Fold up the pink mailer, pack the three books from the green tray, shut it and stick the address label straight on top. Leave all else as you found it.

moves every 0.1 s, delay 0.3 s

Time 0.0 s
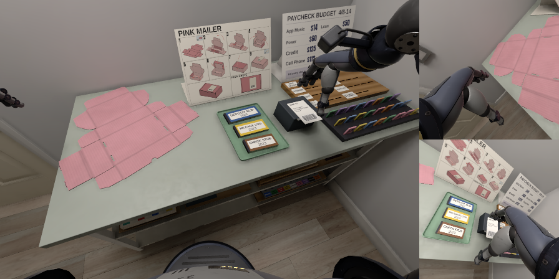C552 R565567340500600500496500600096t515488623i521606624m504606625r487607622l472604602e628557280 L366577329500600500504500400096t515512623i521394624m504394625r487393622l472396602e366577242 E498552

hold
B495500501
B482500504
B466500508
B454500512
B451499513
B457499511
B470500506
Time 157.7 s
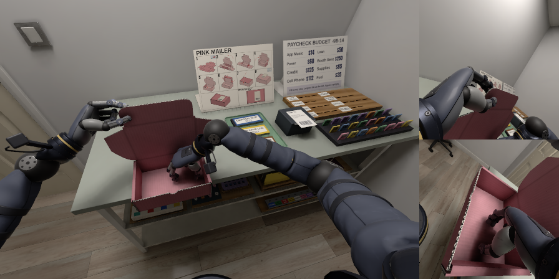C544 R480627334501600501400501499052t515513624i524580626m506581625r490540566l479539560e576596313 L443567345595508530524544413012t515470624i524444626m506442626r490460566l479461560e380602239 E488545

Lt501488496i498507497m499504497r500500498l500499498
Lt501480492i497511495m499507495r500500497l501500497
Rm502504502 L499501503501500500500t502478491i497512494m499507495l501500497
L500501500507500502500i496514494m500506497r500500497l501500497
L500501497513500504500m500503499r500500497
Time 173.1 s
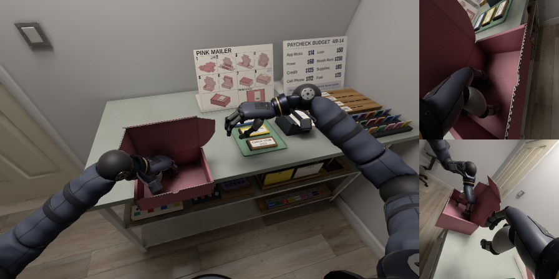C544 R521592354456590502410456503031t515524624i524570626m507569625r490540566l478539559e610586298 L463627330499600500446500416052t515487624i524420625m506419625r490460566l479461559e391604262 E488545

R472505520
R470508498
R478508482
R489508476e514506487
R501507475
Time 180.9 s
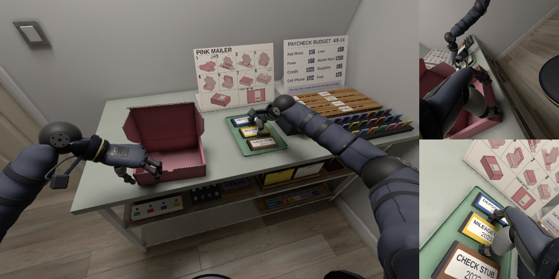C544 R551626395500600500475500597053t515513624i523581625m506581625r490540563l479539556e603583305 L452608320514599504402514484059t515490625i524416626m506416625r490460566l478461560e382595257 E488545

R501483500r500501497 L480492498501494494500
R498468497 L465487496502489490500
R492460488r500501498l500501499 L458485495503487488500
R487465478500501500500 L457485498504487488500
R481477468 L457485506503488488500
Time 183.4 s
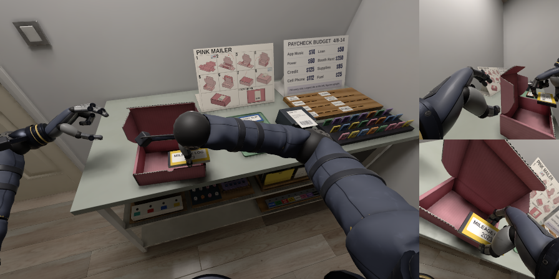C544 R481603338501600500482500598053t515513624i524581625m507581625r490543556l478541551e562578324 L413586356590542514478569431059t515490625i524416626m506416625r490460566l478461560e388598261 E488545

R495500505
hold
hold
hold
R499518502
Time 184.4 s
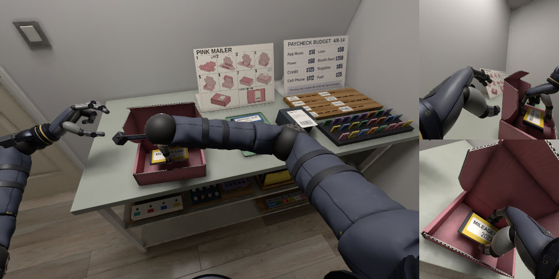C544 R466612346500600500482500598053t515513624i524581625m507581625r490543556l478541551e550577325 L413586358592536514484568429059t515490625i524416626m506416625r490460566l478461560e389599263 E488545

R500510500t500506500i500498500m500497500
Rt500499500i500501500m500501500
Rt500498500i500502500m500502500
Rt500497500i500503500m500504500
Rt500496500i500504500m500504500
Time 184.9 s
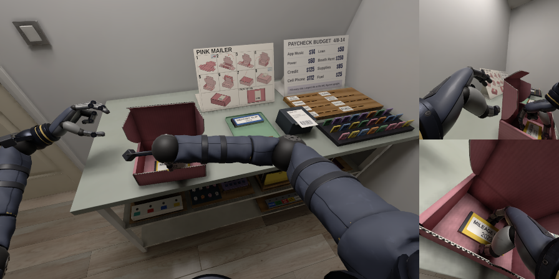C544 R466626347500600500483500599053t515513624i524581625m506581625r490543556l478541551e551583323 L413585358592536514484568429059t515490625i524416626m506416625r490460566l478461560e389599263 E488545

Rt500494500i500505500m500506500r500499502l500500503
Ri500503500m500506500r500498506l500499503
Rt500498500m500506500r500500505l501498506
Rr500499503l500499504
Rr500500502
Rt500501500m500501501r500500502l500500502
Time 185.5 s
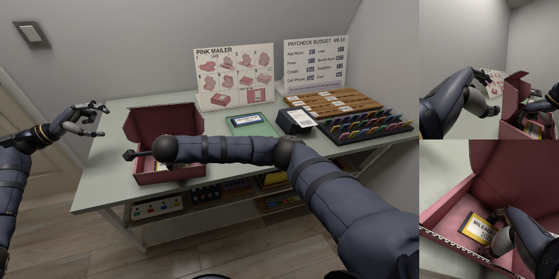C544 R466626347500600500483500599067t515506625i524587625m506588625r490541559l478541553e551583323 L413585358592536514484568429059t515490625i524416626m506416625r490460566l478461560e389599263 E488545

Rm500500501r500500502
Rr500500502
Rm500499500r500500502l501500501
R500497500m500497500r500499502l501499501
R500479500t500503500i499498500m500498500
R501459499t500508500i499495500m500497500r500500498l500500499
R505450495t499500500i499500500m500499500r500500501l500500501e502476508
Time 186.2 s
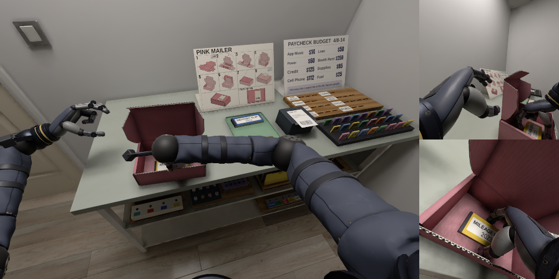C544 R466626347500600500483500599068t515506625i524587625m506590625r490541565l478540559e551583323 L413585358592536514484568429059t515490625i524416626m506416625r490460566l478461560e389599263 E488545

R512454490t500498500i500502500r500500501l500500501e506477507
R523466481
R534480475
R544490483
R549494495
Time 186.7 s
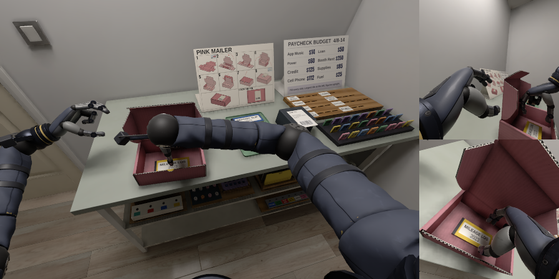C544 R468607345500600500483500599063t515508625i523586625m506587626r490540566l478539560e552574326 L413586358592536514484568429059t515490625i524416626m506416625r490460566l478461560e389599263 E488545

R552497503e552497491
R552499507e555496487
R551499509e554496483
R551499509e553495479
R551499510e552493475
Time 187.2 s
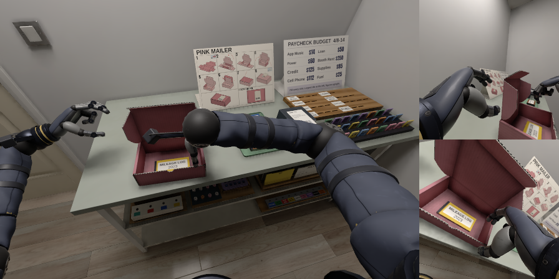C544 R488601338500600501483499599065t515507625i523587625m506587626r490540566l478539560e573573324 L413586358592536514484568429059t515490625i524416626m506416625r490460566l478461560e389599263 E488545

R550500513e551493471
R546503519e543493471
R543506527500499500500e536492472
R540507532
R539508534500499500500
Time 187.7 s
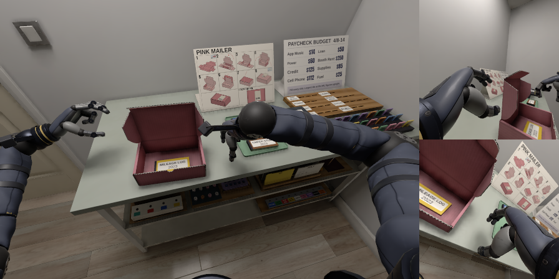C544 R516600343500600500483500599065t515507625i523587625m506587626r490540566l478539560e602570311 L413586358592536514484568429059t515490625i524416626m506416625r490460566l478461560e389599263 E488545

R538509534500499500500
R538509534501499500500
R538509534501499500500
R536511533500499500500
R527524524
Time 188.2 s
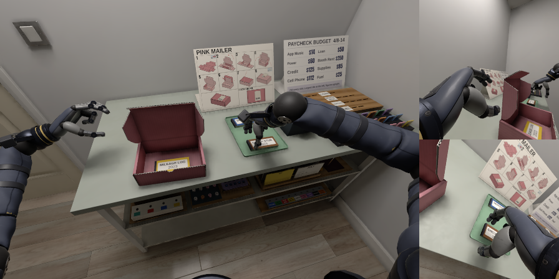C544 R540605361500600499481500598065t515507625i523587625m506587626r490540566l478539560e616567299 L413586358592536514484568429059t515490625i524416626m506416625r490460566l478461560e389599263 E488545

R516535514
R507526506
R501509501501500500500
hold
hold
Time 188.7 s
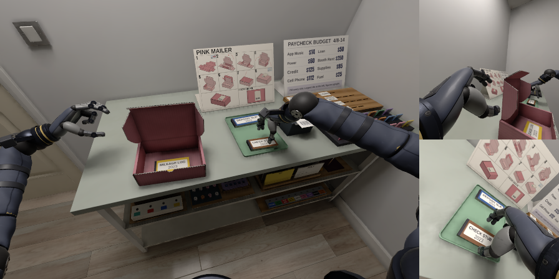C544 R556615375500600499479501598065t515507625i523587625m506587626r490540566l478539560e619569295 L413586358592536514484568429059t515490625i524416626m506416625r490460566l478461560e389599263 E488545

R500506500
R500512500
R500516500
R500515500
R499509503
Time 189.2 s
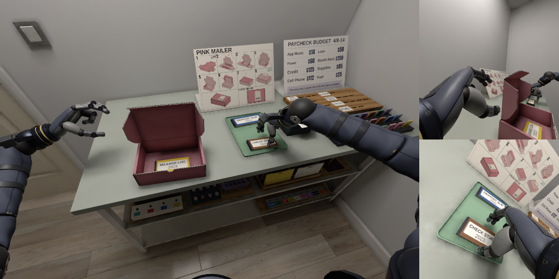C544 R556618376500600500479500598065t515507625i523587625m506587626r490540566l478539560e619570295 L413586358592536514484568429059t515490625i524416626m506416625r490460566l478461560e389599263 E488545

R498503506
R498500508
R498499508
hold
R500500501
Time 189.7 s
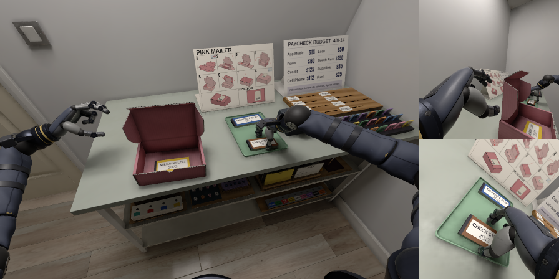C544 R556624377500600500479500598065t515507625i523587625m506587626r490540566l478539560e618572295 L413586358592536514484568429059t515490625i524416626m506416625r490460566l478461560e389599263 E488545

R501503498e502497499
R501506497
R500506496
R500506496
R501504497
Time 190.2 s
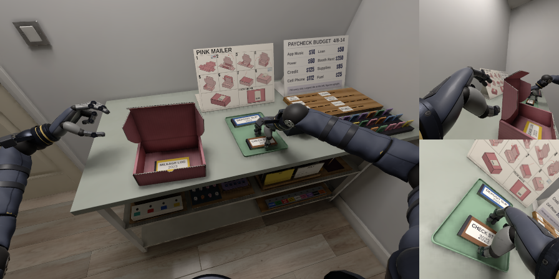C544 R556624379500600500479500598065t515507625i523587625m506587626r490540566l478539560e617572297 L413586358592536514484568429059t515490625i524416626m506416625r490460566l478461560e389599263 E488545

Rm500499500
Rt500499500
Rt500503500i500496500m500496500
Rt500511500i500488500m500488500
hold
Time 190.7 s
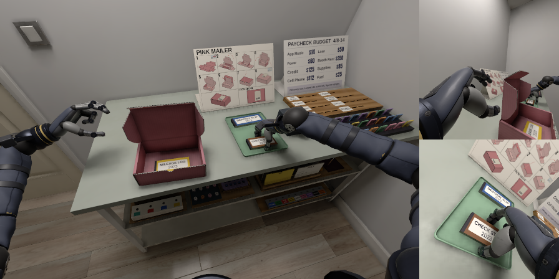C544 R556626378500600501479499598065t515508625i523587625m506588625r490540566l478539560e618572296 L413585358592536514484568429059t515490625i524416626m506416625r490460566l478461560e389599263 E488545

Rt500504500i500499500m500499500l501500499
Rt501512499i500498500m500499500r500500498l501501498
Rt501519497i499493499m500496498r500500497l501500497
Rt501521497i499491499m500493498
Rt501521497i499488498m500489498r500500497l501500497
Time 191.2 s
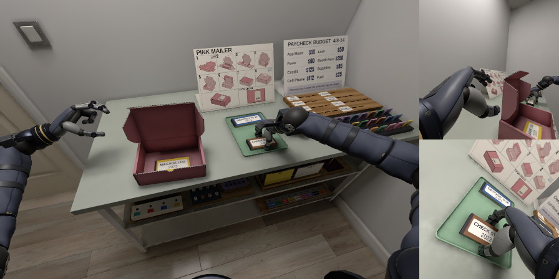C544 R556626377500600500479500598054t515511625i524580626m506581625r490540566l479539560e618572296 L413585358592536514484568429059t515490625i524416626m506416625r490460566l478461560e389599263 E488545

Ri499487498r500500497
Rl500500498
Rr500500497l500500498
R501500500
R501486500r500501497l500501498
R499470499
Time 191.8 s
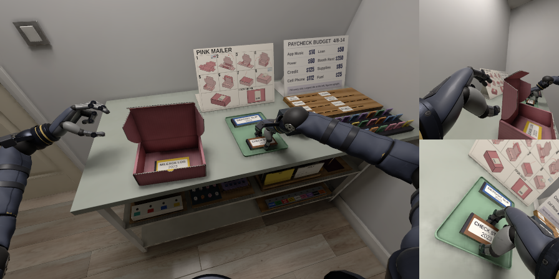C544 R556626377500600500479500598051t515514624i523579625m507580625r490540561l479539555e618572296 L413585358592536514484568429059t515490625i524416626m506416625r490460566l478461560e389599263 E488545

R492462493
R484464484m499491498r500501498l500501498
R474474475
R467484469500501500500
R463489465r500502499l500501500
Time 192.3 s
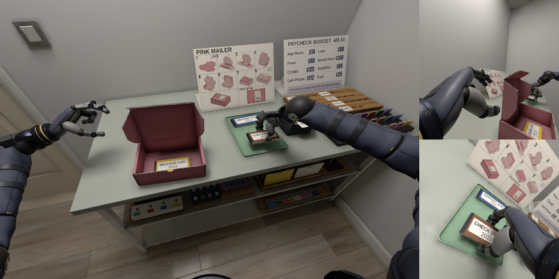C545 R554616376500600500480500598051t515514624i523579625m507580625r490541558l478540553e618569296 L413585358592536514484568429059t515490625i524416626m506416625r490460566l478461560e389599263 E488545

R463489464500501500500e488500513
R463489464499501500500
R462489465499501500500
R460491468500501500500
R457493472
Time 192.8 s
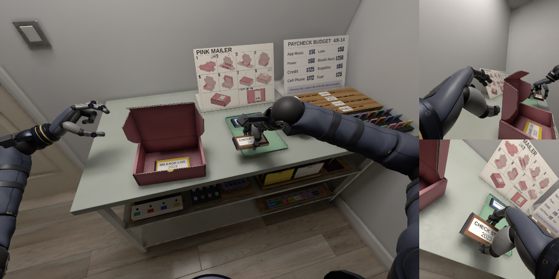C544 R538607359500600501481499598051t515514624i523579625m506580625r490543556l478542551e615569300 L413586358592536514484568429059t515490625i524416626m506416625r490460566l478461560e389599263 E488545

R454496479
R451498485499500500500e450504530
R449500489
R448500490
R448500490
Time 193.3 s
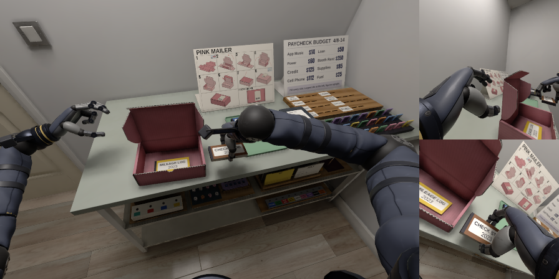C544 R513602343500600501482499598051t515514624i523579625m506580625r490543556l478542551e599573313 L413586358592536514484568429059t515490625i524416626m506416625r490460566l478461560e389599263 E488545

R449500491
R449502497e448499510
R450503505e452495507
R454505517
R461507524
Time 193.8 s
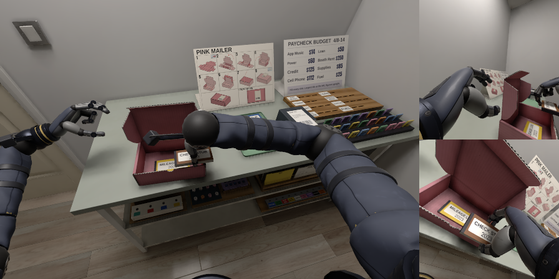C544 R485602338500600500483500598051t515514624i523579625m506580625r490543556l478542551e570575324 L413585358592536514484568429059t515490625i524416626m506416625r490460566l478461560e389599263 E488545

R477505518
hold
R501499501
hold
hold
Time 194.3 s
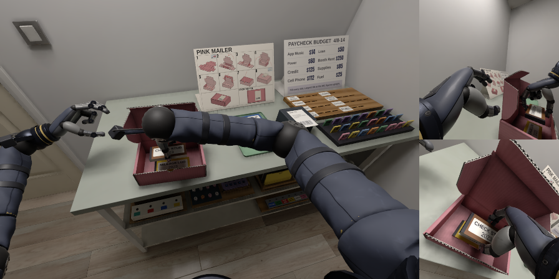C545 R466605345500600500483500598051t515514624i523579625m506580625r490543556l478542551e550573326 L414586358592536514484568429059t515490625i524416626m506416625r490460566l478461560e389599262 E488545

hold
R500516502
R500531503
R500536503
R500532502
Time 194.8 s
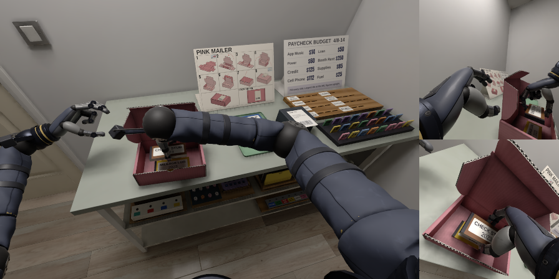C544 R466605346500600500482500598051t515514624i523579625m506580625r490543556l478542551e550573326 L413586358592536514484568429059t515490625i524416626m506416625r490460566l478461560e389599263 E488545

R500525500
R500516499t501516498i499491499m500493499e501505498
R501508499t500505500i500497500m500498500
Rt500499500i500501500m500501500
R500500500t500498500i500502500m500502500
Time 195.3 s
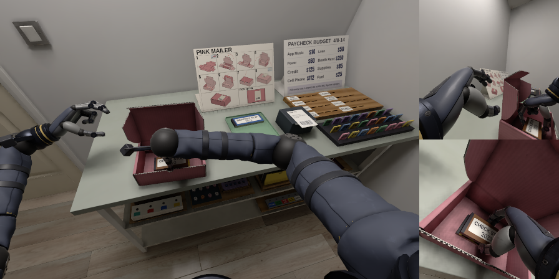C545 R466621347500600500482500598051t515514624i523579625m506580625r490543556l478542551e551582323 L413586358592536514484568429059t515490625i524416626m506416625r490460566l478461560e389599263 E488545

Rt500497500i500503500m500503500
Rt500496500i500504500m500504500
Rt500494500i500506500m500506500r500498504l501498502
Rt500496500r500499503l500499503
Rr500498507l501498505
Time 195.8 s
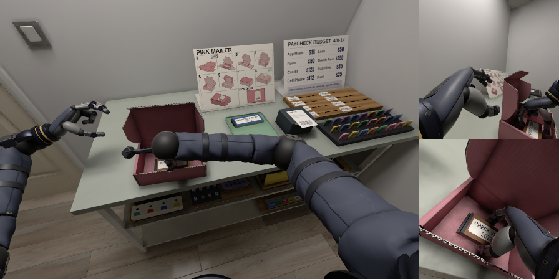C544 R466624347500600500482500598057t515510625i523582625m506582625r490543556l478542551e551582323 L413586358592536514484568429059t515490625i524416626m506416625r490460566l478461560e389599263 E488545

Rr500500504l500499503
Rr500500504
Rr500500502l500500502
hold
Rr500500502
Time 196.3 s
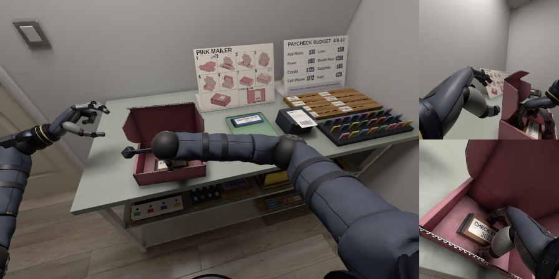C544 R466623347500600500482500598067t515506625i523587625m506588625r490541562l478540556e551582323 L413586358592536514484568429059t515490625i524416626m506416625r490460566l478461560e389599263 E488545

Rr500500502l500500502
R500496500r500499502l501499502
R500478500t500504500i500497500m500498500r500499500l501500501
R501459498t500501500i501500500m500499500r500499500
R510455491t500503500i500498500m500498500
R520461483t500499500i500501500m500501500e513481506
R532473479i500501500e523488503
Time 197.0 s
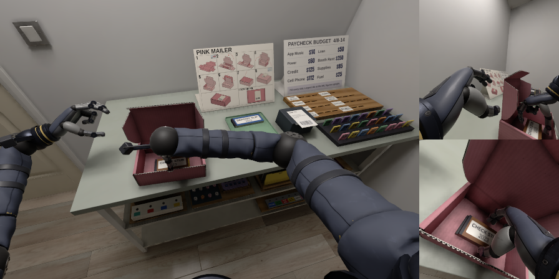C545 R466617347499600500482500598064t515507625i523586625m506587625r490540566l479539559e551581323 L413586358592536514484568429059t515490625i524416626m506416625r490460566l478461560e389599262 E488545

R541484479m500501500e532497499
R547493488e542500496
R551497500
R552498507
R552499509
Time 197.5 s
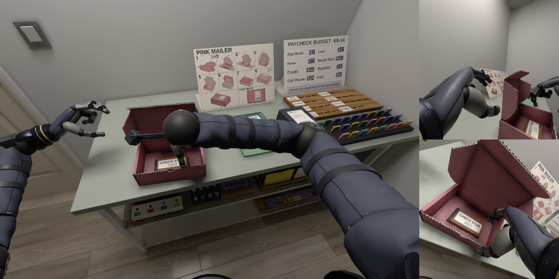C544 R478602338499600501482499598065t515507625i524587625m506587625r491540566l479539559e561574325 L413586358592536514484568429059t515490625i524416626m506416625r490460566l478461560e389599263 E488545

R552499509
R552499510e552492476
R549500515e548490474
R544500523e540490475
R533503534500499499500
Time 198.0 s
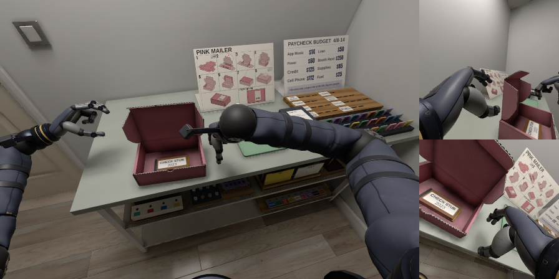C544 R508600342499600500482500598065t515507625i524587625m506587625r491540566l479539559e589573318 L413586358592536514484568429059t515490625i524416626m506416625r490460566l478461560e389599263 E488545

R523505544500498500500
R518506549500498500500
R518505549500498500500
R517505548501498500500
R517505549501498500500
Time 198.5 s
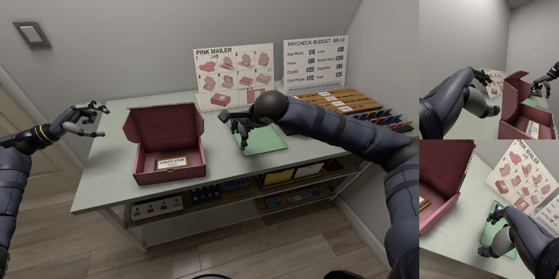C544 R527602359500600500480500598065t515507625i524587625m506587625r491540566l479539559e607570308 L413586358592536514484568429059t515490625i524416626m506416625r490460566l478461560e389599263 E488545

R517506549501498500500
R517505550501497500500e488498510
R517505549e485497512
R516505549501498500500e480499514
R516506549501498500500e476500515
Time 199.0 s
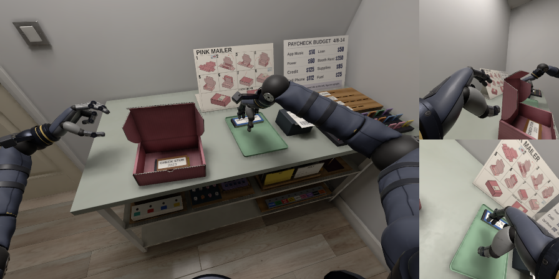C544 R536605385500600499476500597065t515507625i524587625m506587625r491540566l479539559e604570310 L413586358592536514484568429059t515490625i524416626m506416625r490460566l478461560e389599263 E488545

R515508547501498500500e473498516
R511522535501498500500
R506533521
R502526509
R500510503
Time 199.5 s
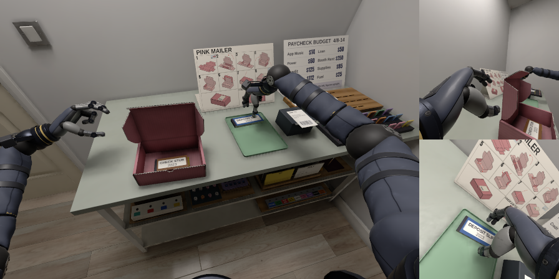C544 R546609411500600500472500596065t515507625i524587625m506587625r491540566l479539559e593569317 L413586358592536514484568429059t515490625i524416626m506416625r490460566l478461560e389599262 E488545

hold
hold
hold
L500500500
R500503499
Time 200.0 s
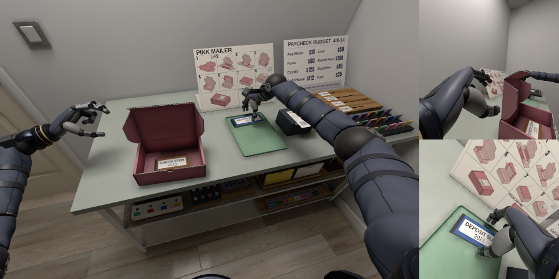C544 R547617415500600500472500596065t515507625i524587625m506587625r491540566l479539559e588572319 L413586358592536514484568429059t515490625i524416626m506416625r490460566l478461560e389599263 E488545

R499509499
R499514500
R500516500
R501512498
R502505494
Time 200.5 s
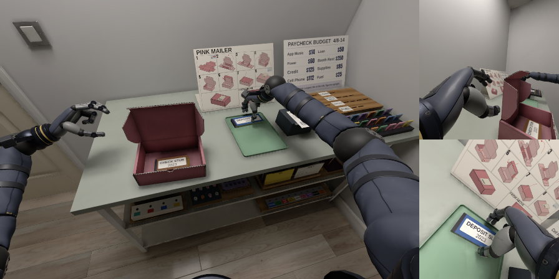C544 R546620415500600500472500596065t515507625i524587625m506587625r491540566l479539559e588573319 L413586358592536514484568429059t515490625i524416626m506416625r490460566l478461560e389599263 E488545

R502501491
R503500490
R503500492
hold
R500501500
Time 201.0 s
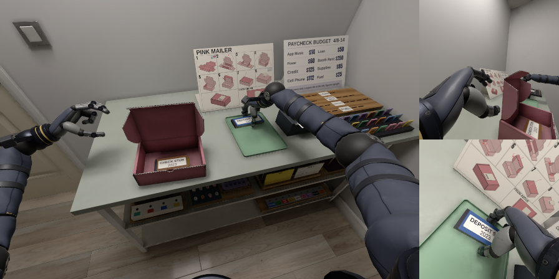C544 R547624412500600501472499596065t515507625i524587625m506587625r491540566l479539559e590575317 L413586358592536514484568429059t515490625i524416626m506416625r490460566l478461560e389599263 E488545

R499504503
R498506504
R499507504
R499506503
hold
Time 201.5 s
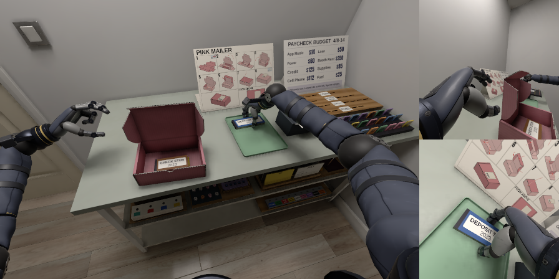C544 R548625411500600500472500596065t515507625i524587625m506587625r491540566l479539559e591576316 L413586358592536514484568429059t515490625i524416626m506416625r490460566l478461560e389599263 E488545

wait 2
Rt501508500i500491500m500492500
Rt501512500i500488500m500489500
hold
Rt500499500i499500500
Rt501507500i499497500m500498500
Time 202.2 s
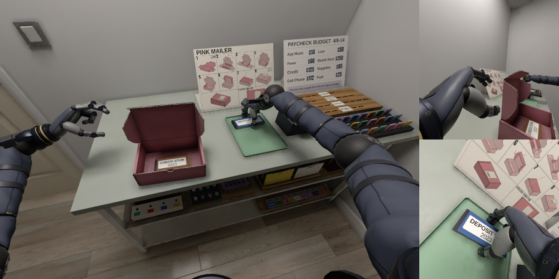C544 R547626412500600500472500596064t514506624i524585625m506586625r491540566l479539559e589576317 L413586358592536514484568429059t515490625i524416626m506416625r490460566l478461560e389599263 E488545

Rt501515499i499494499m500495499r500500497l500500498
Rt502523497i500490498m500492498
Ri500491499r500500497l500500497
Rt501523497i499489499m500490498r500500497
Rl501501498
Rr500500497l501501498
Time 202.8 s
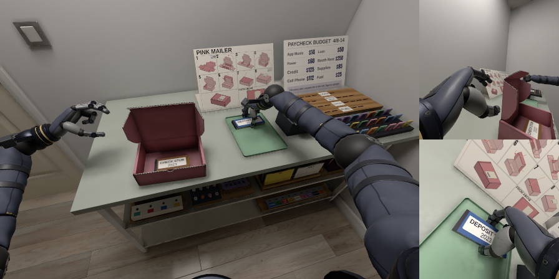C544 R547626412500600500472500596053t515510624i524578625m506578625r491540563l479539557e589576317 L413586358592536514484568429059t515490625i524416626m506416625r490460566l478461560e389599263 E488545

hold
Rr499500497l500500498
R501494500
R501478500t502522497r500501498l500500498
R498465494e510484500
R494462483
